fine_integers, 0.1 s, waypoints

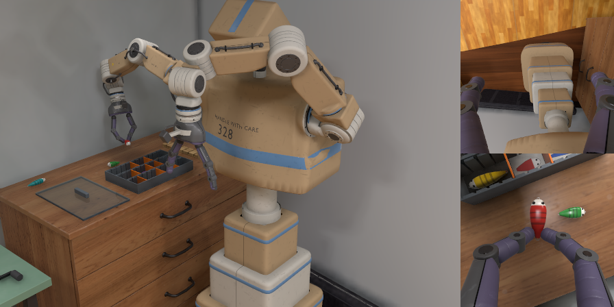R -11 -682 88, 17 39 -91, 92 -40 0, 6, tips 0 -11 146, 0 12 147. L 401 81 294, 0 0 -100, 0 -100 0, 126, tips 0 75 146, 0 -74 147. Base. Camera 1275 949 856, -71 -60 -38, -65 76 0
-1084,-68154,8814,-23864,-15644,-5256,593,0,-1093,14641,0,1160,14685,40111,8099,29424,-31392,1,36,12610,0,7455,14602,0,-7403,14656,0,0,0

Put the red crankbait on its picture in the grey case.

-1131,-68068,8756,-23886,-15623,-5289,0,0,-673,14419,0,544,14459,40098,8131,29445,-31406,0,22,12610,0,7455,14602,0,-7403,14656,2386,-107,2
